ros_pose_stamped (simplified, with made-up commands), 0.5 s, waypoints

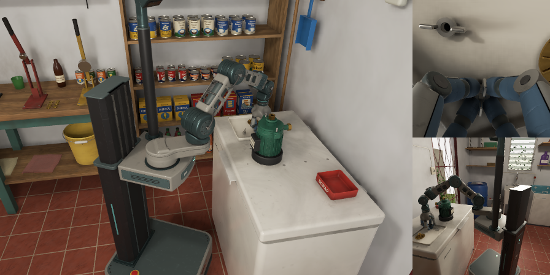R 417 484 22, -1 0 -100, 66 75 0, 12, tips 0 -15 158, 17 0 157, 0 16 157, -14 0 156. Base. Camera 589 -1018 927, -25 80 -54, 95 31 1
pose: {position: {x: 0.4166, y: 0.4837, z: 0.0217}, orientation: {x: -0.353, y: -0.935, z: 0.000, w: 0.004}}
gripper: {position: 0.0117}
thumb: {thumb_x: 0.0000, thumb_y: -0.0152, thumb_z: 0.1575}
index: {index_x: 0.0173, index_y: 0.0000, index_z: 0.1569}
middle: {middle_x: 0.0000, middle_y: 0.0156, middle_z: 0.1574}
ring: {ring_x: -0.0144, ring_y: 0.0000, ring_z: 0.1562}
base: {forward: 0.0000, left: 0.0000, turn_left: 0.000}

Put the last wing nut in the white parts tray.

pose: {position: {x: 0.4167, y: 0.4841, z: 0.0247}, orientation: {x: -0.354, y: -0.935, z: 0.000, w: 0.005}}
gripper: {position: 0.0184}
thumb: {thumb_x: 0.0000, thumb_y: -0.0195, thumb_z: 0.1576}
index: {index_x: 0.0219, index_y: 0.0000, index_z: 0.1572}
middle: {middle_x: 0.0000, middle_y: 0.0194, middle_z: 0.1573}
ring: {ring_x: -0.0190, ring_y: 0.0000, ring_z: 0.1564}
base: {forward: 0.0001, left: 0.0000, turn_left: 0.000}
